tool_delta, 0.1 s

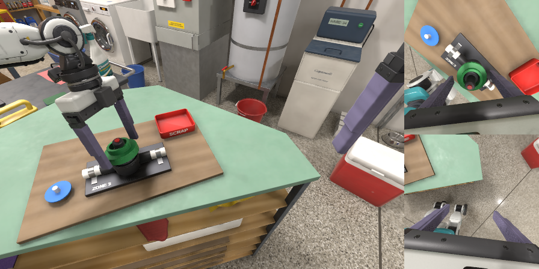R 279 206 186, 0 100 0, 100 0 -7, 128. L -209 363 318, 18 97 -18, 27 13 95, 106. Base. Camera 456, 0 70 71, 100 0 0

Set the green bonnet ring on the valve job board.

R500500500 L500499506 B500500500
